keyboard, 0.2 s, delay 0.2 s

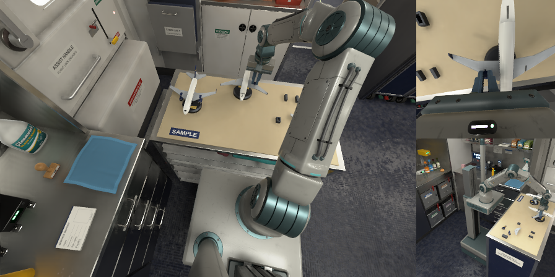R 229 595 621, 1 100 1, -96 1 28, 9. Base. Camera 690, 0 89 46, 100 0 0

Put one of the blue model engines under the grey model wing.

> x2
